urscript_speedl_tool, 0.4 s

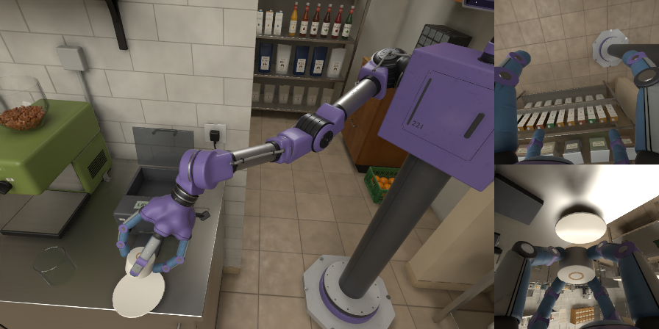R -224 590 343, -52 75 -41, 3 -47 -88, 60, tips 0 -39 178, 39 -2 178, 0 41 178, -41 0 178. L 609 277 235, 0 100 0, -56 0 83, 195, tips 0 110 179, 110 0 179, 0 -110 179, -110 0 179. Camera 710, 3 63 77, 100 -5 0

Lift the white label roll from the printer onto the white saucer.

speedl(in_tool([0.023, 0.007, 0.031, 0.00, 0.00, 0.00]), a=5) # right
rq_move(195) # right
set_thumb([0.000, 0.000, 0.000]) # right
set_index([0.000, -0.003, 0.002]) # right
set_middle([0.000, 0.000, 0.000]) # right
set_ring([-0.001, 0.002, 0.001]) # right
speedl(in_tool([0.000, 0.000, 0.000, 0.00, 0.00, 0.00]), a=5) # left
rq_move(0) # left
set_thumb([0.000, 0.000, 0.000]) # left
set_index([0.000, 0.000, 0.000]) # left
set_middle([0.000, 0.000, 0.000]) # left
set_ring([0.000, 0.000, 0.000]) # left
